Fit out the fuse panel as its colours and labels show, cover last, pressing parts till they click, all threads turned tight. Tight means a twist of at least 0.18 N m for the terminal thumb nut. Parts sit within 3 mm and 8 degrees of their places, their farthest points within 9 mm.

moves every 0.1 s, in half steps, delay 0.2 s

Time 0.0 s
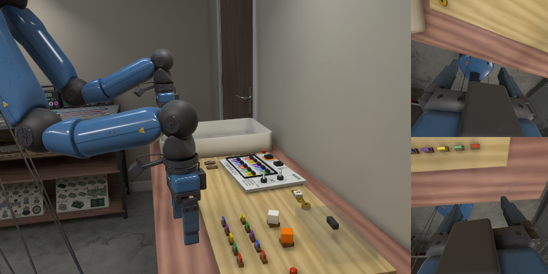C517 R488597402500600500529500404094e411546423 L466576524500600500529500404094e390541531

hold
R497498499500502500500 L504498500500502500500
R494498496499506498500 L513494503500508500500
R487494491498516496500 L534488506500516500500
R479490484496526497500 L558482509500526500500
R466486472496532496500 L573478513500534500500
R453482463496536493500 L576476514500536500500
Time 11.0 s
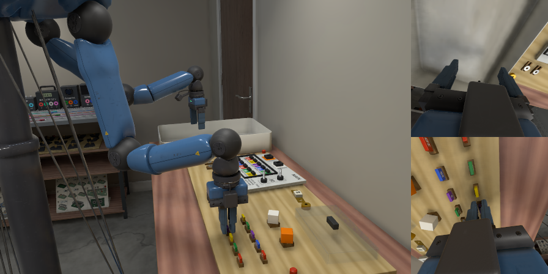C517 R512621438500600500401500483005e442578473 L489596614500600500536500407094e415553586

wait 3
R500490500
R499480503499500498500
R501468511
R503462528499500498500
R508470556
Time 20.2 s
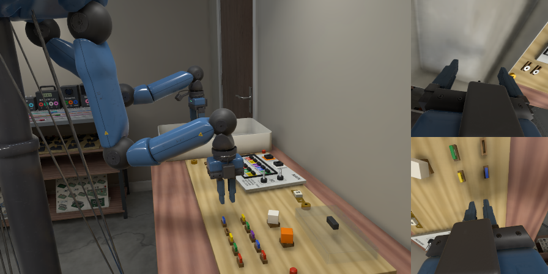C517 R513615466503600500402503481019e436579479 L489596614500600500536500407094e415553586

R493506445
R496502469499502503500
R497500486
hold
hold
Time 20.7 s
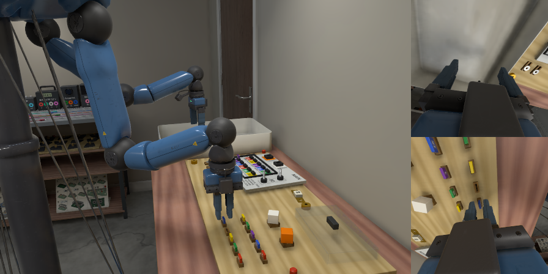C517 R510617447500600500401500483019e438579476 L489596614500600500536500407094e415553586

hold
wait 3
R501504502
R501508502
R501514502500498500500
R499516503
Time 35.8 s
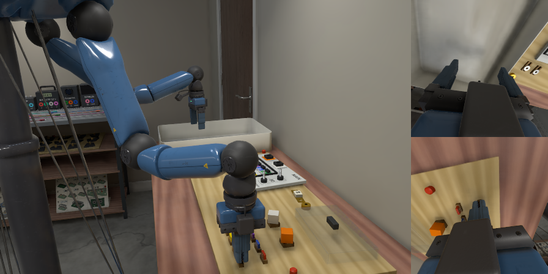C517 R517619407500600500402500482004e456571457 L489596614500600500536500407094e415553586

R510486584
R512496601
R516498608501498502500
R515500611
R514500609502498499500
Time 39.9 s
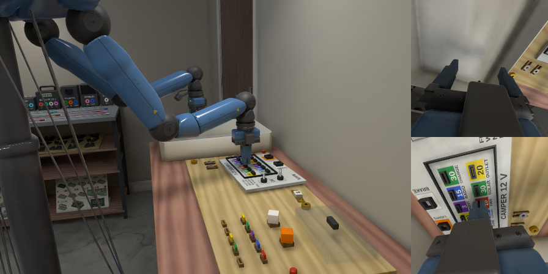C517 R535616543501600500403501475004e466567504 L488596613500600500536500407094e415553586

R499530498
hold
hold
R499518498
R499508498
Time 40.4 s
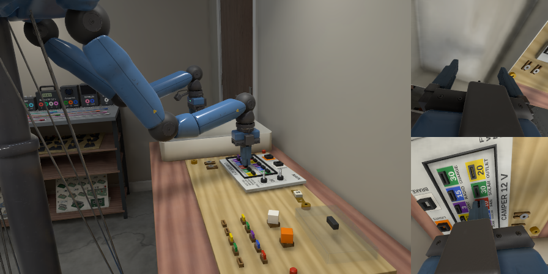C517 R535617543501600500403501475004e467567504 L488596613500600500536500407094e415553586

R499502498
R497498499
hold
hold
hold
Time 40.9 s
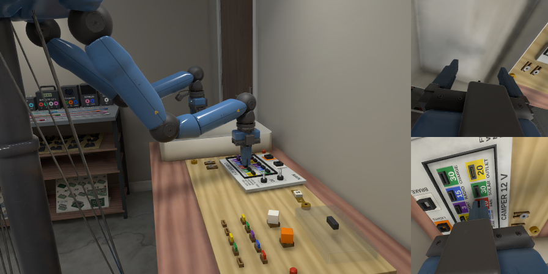C517 R535617543500600500403500475004e466567504 L489596614500600500536500407094e415553586

hold
R499498498500500500515
hold
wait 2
R500496500
R500490500
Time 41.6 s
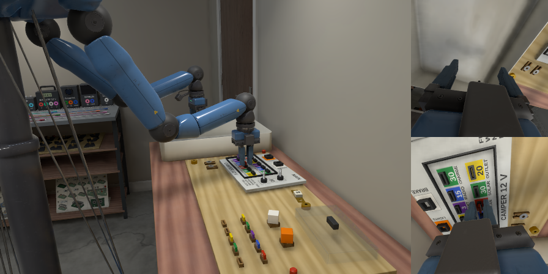C517 R535617543500600500403500475019e466567504 L489596614500600500536500407094e415553586

R498482496502500499500
R496478482
R494480465501500497500
R490488440
R487496419
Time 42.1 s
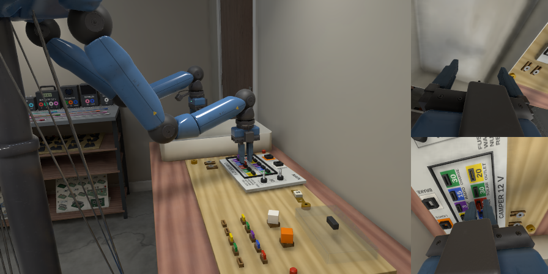C517 R535613541501600501403501474019e465568503 L489596614500600500536500407094e415553586

R484500405499502498500
R485500398
R484500394500502500500
R482500395500502500500
R482500395497502499500
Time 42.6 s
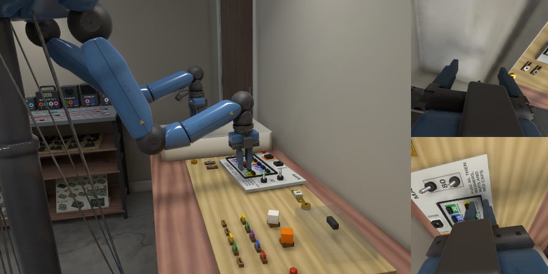C517 R531612516503600501403503475019e457574492 L489596614500600500536500407094e415553586

R484500394497502499500
R484500396498502501500
R484500396498504501500
R484500394
R484502394498502501500
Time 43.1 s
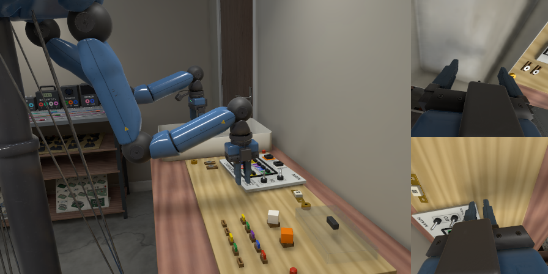C517 R527612487503600501403503477019e449577483 L489596614500600500536500407094e415553586

R484504394
R482506395498502501500
R483506397
R484508396496502500500
R485510393496504500500
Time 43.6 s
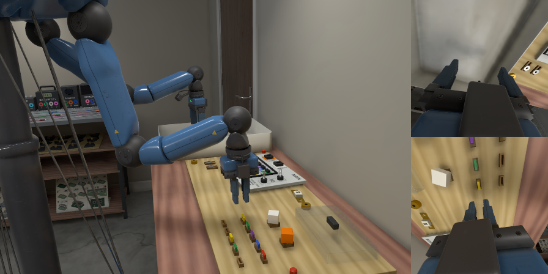C517 R522613458503600500402503480019e446578477 L489596614500600500536500407094e415553586

R485512393498504501500
R484510396499502503500
R485510402
R487506415
R490504434501502502500
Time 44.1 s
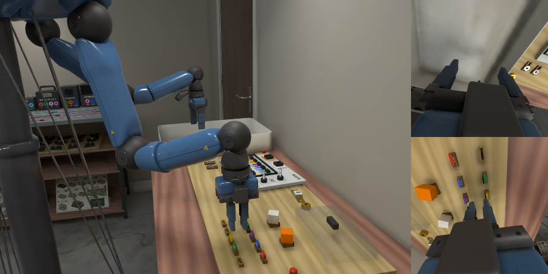C517 R517616430502600499402501482019e448576469 L489596614500600500536500407094e415553586

R494502456
R497502477499500503500
R498500492
R499498498500500500500
hold
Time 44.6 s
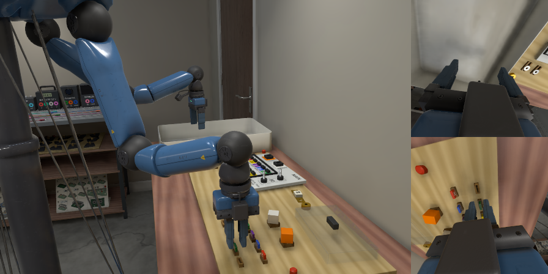C517 R515617416500600500402500482019e452574463 L489596614500600500536500407094e415553586

R500500500
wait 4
R501502502
R499504503
R499508503
R500510504
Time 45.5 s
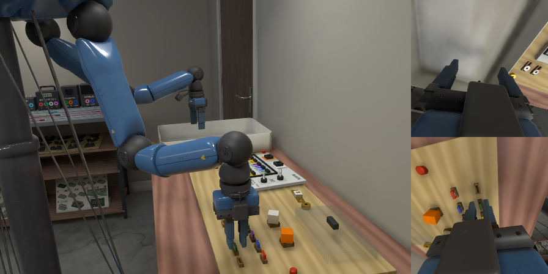C517 R515617416500600500402500482019e452574462 L489596614500600500536500407094e415553586

R499512503
R498512501
R498510501
R500506500
R500502500
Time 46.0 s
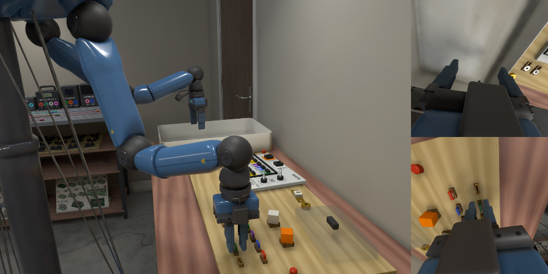C517 R515620417500600500402500482019e451574463 L489596614500600500536500407094e415553586

hold
hold
R500500500500500500481
hold
hold
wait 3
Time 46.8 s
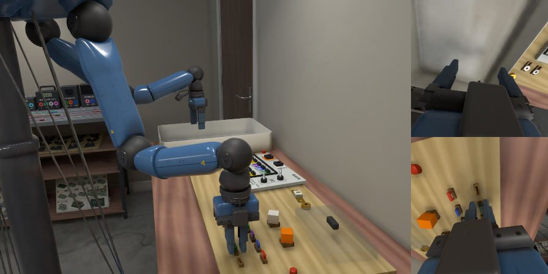C517 R515621417500600500402500482011e451574463 L489596614500600500536500407094e415553586

hold
hold
R500490500
R499480503
R501468511
R505462524
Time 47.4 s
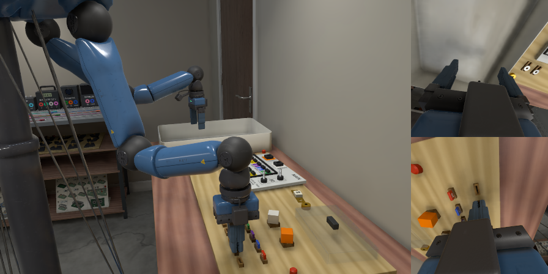C517 R515620417500600500402500482004e451574463 L489596614500600500536500407094e415553586

R510470551
R514484578
R517494594
R519498602500498500500
R520500604
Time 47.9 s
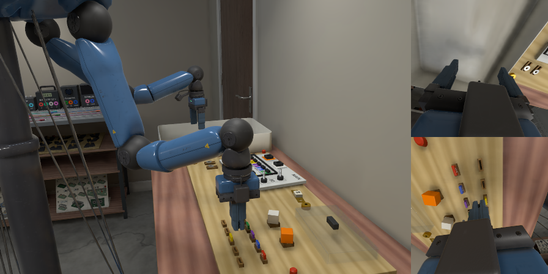C517 R518613430500600500402500482004e451575467 L489596614500600500536500407094e415553586

R520500604503496501500
R519500602
R520500604502498499500
R520500604
R520500604500496500500
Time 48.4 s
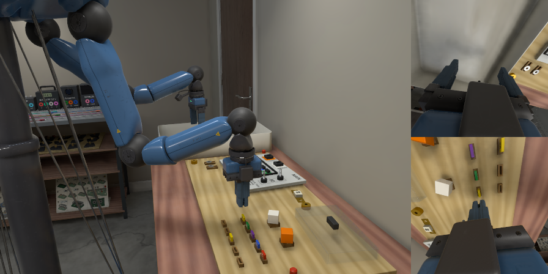C517 R523613459500600500402499480004e449577475 L489596614500600500536500407094e415553586

R520500604
R520500604502498499500
R520498604502498499500
R520498604502498499500
R520500604502496499500
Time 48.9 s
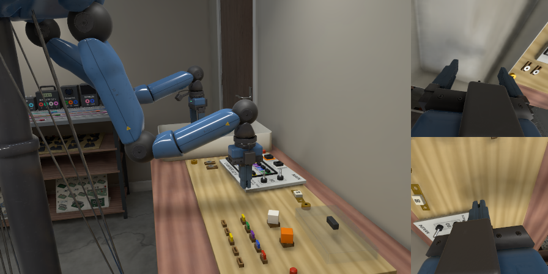C517 R529613488500600499403500478004e452576482 L489596614500600500536500407094e415553586

R520500604
R522498603
R519498602500498500500
R518502596
R517504585502498499500
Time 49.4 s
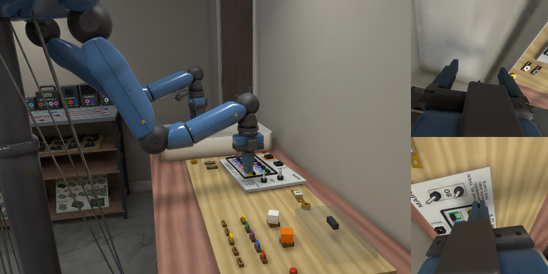C517 R534613517500600499403500476004e460573492 L489596614500600500536500407094e415553586

R511504559
R505504533
R503502514
hold
R499500498
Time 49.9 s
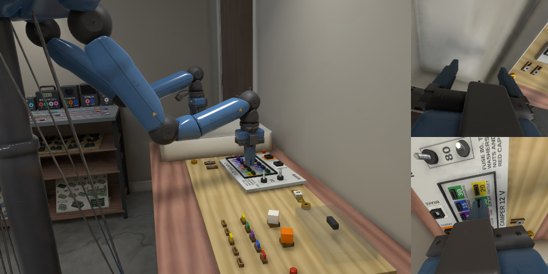C517 R538614534500600500403500474004e466568500 L489596614500600500536500407094e415553586

hold
hold
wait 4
R500502500
R500504500
R499506498
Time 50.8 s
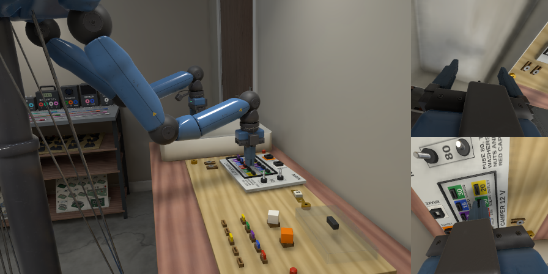C517 R538614534500600500403500474004e466568500 L489596614500600500536500407094e415553586

R499508498
R500512500
R500514500
R500516500
R500522500
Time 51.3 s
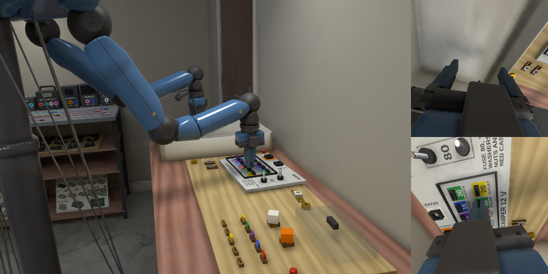C517 R538616534500600500403500474004e466568500 L488596614500600500536500407094e415553586

R500526500
R499530498
R499528498
R499528498
hold
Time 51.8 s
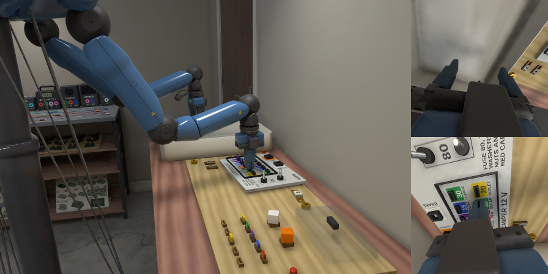C517 R538617534501600500403501474004e466568500 L488596613500600500536500407094e415553586

hold
R499518498
R499508498
R499502498
R500498500
hold
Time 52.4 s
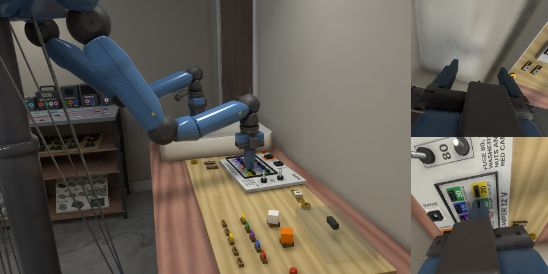C517 R538617534501600500403501474004e466569500 L488596614500600500536500407094e415554586

hold
R500498500500500500515
hold
hold
hold
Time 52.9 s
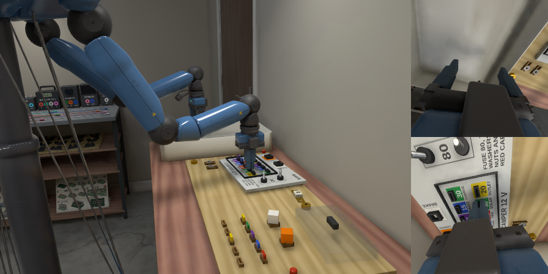C517 R538617534500600500403500474004e466568500 L489596614500600500536500407094e416553586

hold
hold
R499494498
R498486496502500499500
R496478487501500497500
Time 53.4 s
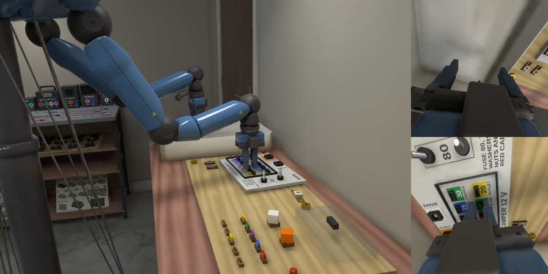C517 R538617534500600500403500474019e466568500 L489596614500600500536500407094e415553586

R491472469501500497500
R488474444501502497500
R482488418
R477498404
R476500398500502500500
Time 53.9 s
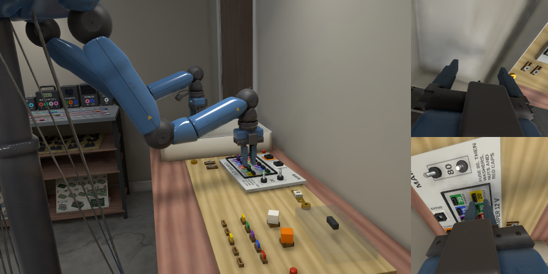C517 R536611527502600501403502475019e463571497 L489596614500600500536500407094e415553586

R476500398499502498500
R476500398497502499500
R476500398498504501500
R475500396498504501500
R475500396
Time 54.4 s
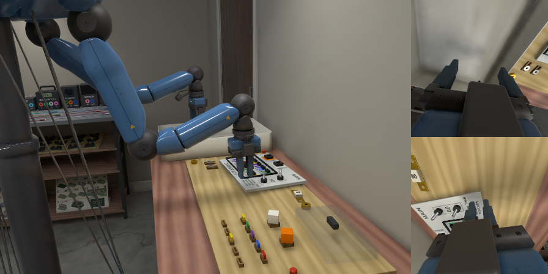C517 R530611499503600501403503476019e453576486 L489596614500600500536500407094e415553586

R477502395498502501500
R477504395498504501500
R477506395
R476510398497502499500
R476514398497502499500
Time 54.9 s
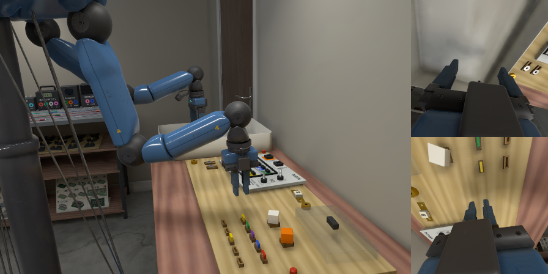C517 R523611468503600501402503480019e446578479 L489596614500600500536500407094e415553586

R477516395498504501500
R477516395499504503500
R479514403
R482512413499500503500
R487508433499500503500
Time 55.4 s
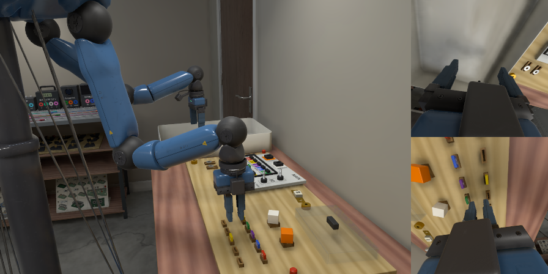C517 R516615439502600500402502482019e445577473 L489596614500600500536500407094e415553586

R491502460499502503500
R495500480
hold
hold
hold
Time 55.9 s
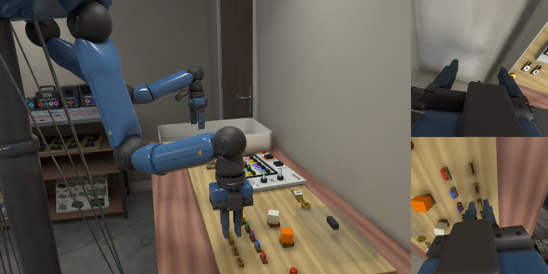C517 R513617426500600500401500483019e447576468 L489596614500600500536500407094e415553586

hold
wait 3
R501502502
R501504502
R499508503
R499512503500502500500
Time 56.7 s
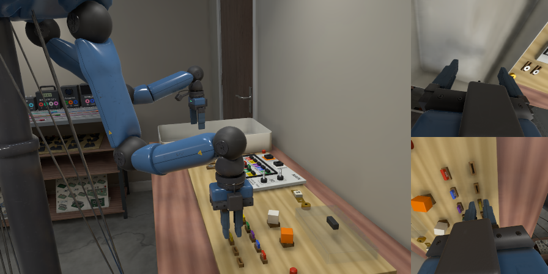C517 R514617427500600500401500483019e447576468 L489596614500600500536500407094e415553586

R499512503
R499512503
R500510500
R500506500
hold
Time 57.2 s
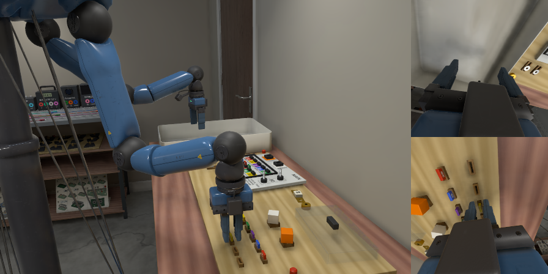C517 R514620427500600500401500484019e447577469 L489596614500600500536500407094e415553586

hold
hold
R500500500500500500481
hold
hold
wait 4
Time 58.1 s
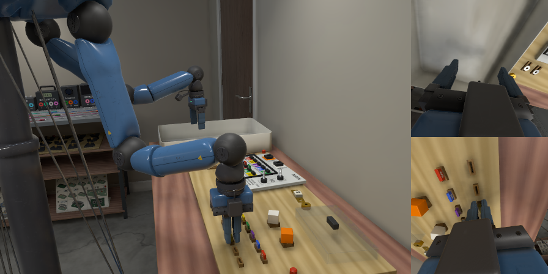C517 R514621427500600500401500484005e447577469 L489596614500600500536500407094e415553586

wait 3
R500490500
R499480503
R502468513
R506460526
R516470555
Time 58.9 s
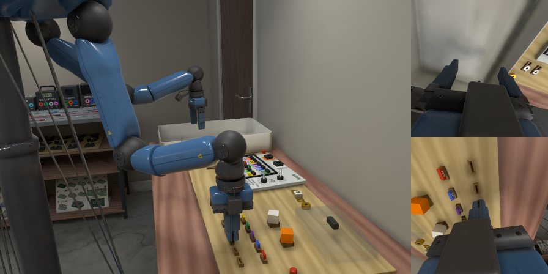C517 R514620427500600500401500484004e447577469 L489596614500600500536500407094e415553586

R523486582501498502500
R526494599
R527498605500498500500
R528500607502496499500
R528500607502496499500
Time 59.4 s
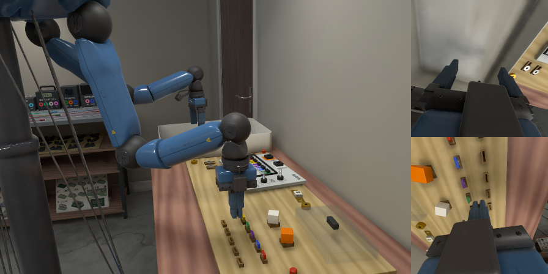C517 R518613445499600500401499483004e447577473 L489596614500600500536500407094e415553586

R530500606502496499500
R530500606502496499500
R531500607502496499500
R531500607502496499500
R530500606500496500500
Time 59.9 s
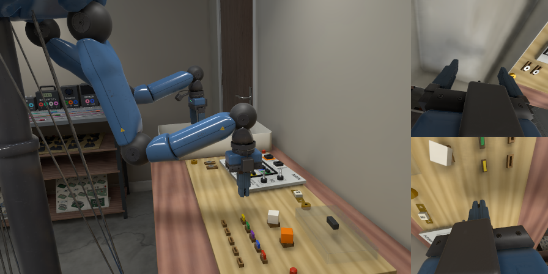C517 R526613474500600500402500479004e450577480 L489596614500600500536500407094e415553586

R528500607500496500500
R528498607
R530500606502498499500
R529502599502498499500
R525504590502498499500
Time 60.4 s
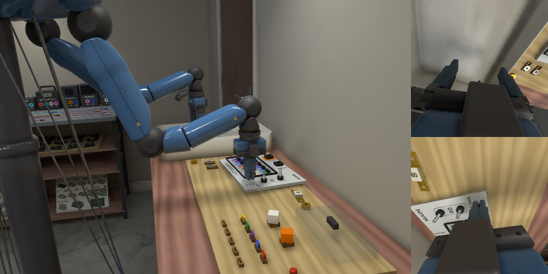C517 R534613504500600499403499476004e459574488 L489596614500600500536500407094e415553586

R517504565502498499500
R510504538
R504502513
R501500502
hold
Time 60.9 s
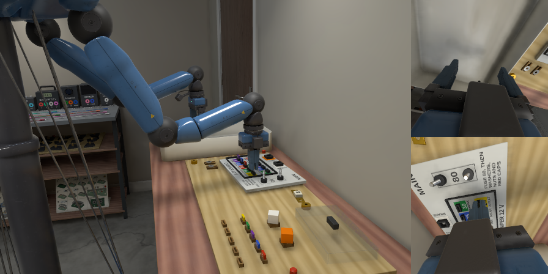C517 R540614525500600500403500475004e466569497 L489596614500600500536500407094e415553586

hold
hold
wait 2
R500502500
R502504499
R503506501
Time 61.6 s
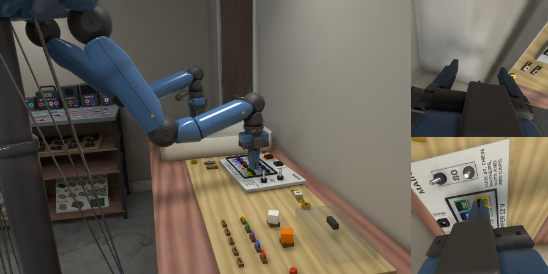C517 R540614525500600500403500474004e466569497 L489596614500600500536500407094e415553586

R500508500
R500510500
R500514500
R500518500
R500524500
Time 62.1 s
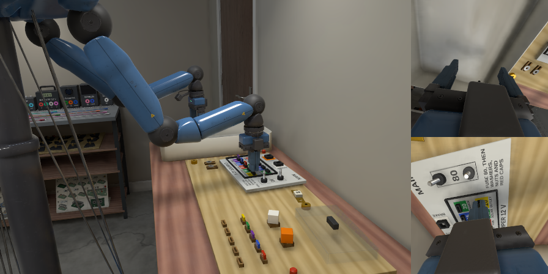C517 R540616525500600500403500474004e466569497 L488596614500600500536500407094e415553586

R500528500
R500532500
R500534500
R500534500
hold
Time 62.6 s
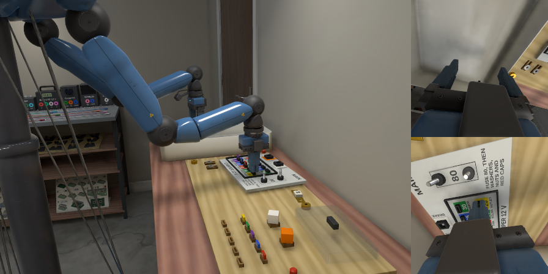C517 R540616525501600501403501474004e467569497 L488596613500600500536500407094e415553586

hold
R500518500
R500508500
R500502500
R500498500
